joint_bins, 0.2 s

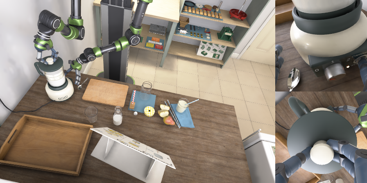R joints -2 16 121 -20 -100 -159, 548 -247 300, 0 0 -100, -87 50 -1, 22, tips 0 -21 144, 12 18 145, -12 20 145. L joints -55 3 78 7 -24 92, 471 -206 61, 85 -17 -50, -32 -92 -22, 126, tips 0 75 145, 12 -74 146, -12 -74 146. Torso joints 666. Base. Camera 1220 289 1010, -63 0 -78, -15 98 12

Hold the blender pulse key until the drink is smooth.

128 128 128 128 128 128 15 128 128 128 128 128 128 128 128 128 128 128 128 128 128 128 237 128 128 128 128 128 128 128 128 128 128 128 128 128
